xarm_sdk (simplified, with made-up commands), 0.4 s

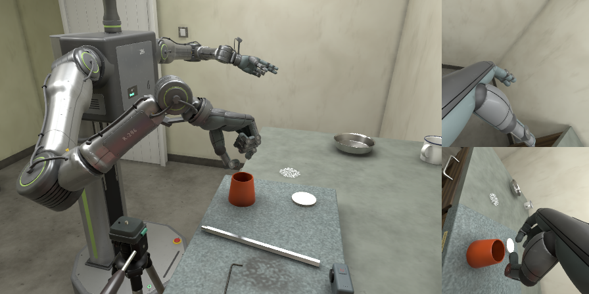R 651 -410 1075, 48 -12 -87, 47 87 14, 13, tips 21 34 127, 21 78 130, 8 52 88, -12 48 79, -25 46 71. L 581 528 1142, 90 -28 -33, -24 -96 16, 114, tips 18 13 147, 28 -124 148, 8 -124 149, -12 -47 84, -25 -46 73. Camera 781 -1088 1421, -25 88 -40, 96 27 0
right.set_servo_cartesian([651.3, -410.0, 1075.4, 171.2, 28.6, 147.6])
right.set_gripper_position(99)
right.move_thumb(20.9, 33.7, 127.4)
right.move_index(20.8, 77.8, 130.0)
right.move_middle(7.6, 51.8, 88.0)
right.move_ring(-11.7, 47.8, 78.5)
right.move_little(-25.2, 46.5, 70.7)
left.set_servo_cartesian([580.8, 528.0, 1141.7, 154.3, -68.7, 10.3])
left.set_gripper_position(850)
left.move_thumb(17.9, 12.9, 146.9)
left.move_index(28.1, -124.0, 148.5)
left.move_middle(7.6, -124.4, 149.1)
left.move_ring(-11.6, -46.8, 83.6)
left.move_little(-25.4, -45.9, 72.9)

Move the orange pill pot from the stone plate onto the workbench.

right.set_servo_cartesian([651.3, -409.9, 1075.2, 171.1, 28.6, 147.6])
right.set_gripper_position(550)
right.move_thumb(21.9, -2.2, 149.5)
right.move_index(25.4, 120.1, 150.0)
right.move_middle(6.4, 94.6, 146.6)
right.move_ring(-11.8, 47.5, 78.0)
right.move_little(-25.8, 46.5, 70.1)
left.set_servo_cartesian([581.0, 528.1, 1141.6, 154.3, -68.8, 10.3])
left.move_thumb(17.9, 12.6, 147.0)
left.move_index(28.2, -124.0, 148.4)
left.move_middle(7.9, -124.5, 149.1)
left.move_ring(-11.6, -47.8, 78.6)
left.move_little(-25.3, -46.6, 70.7)
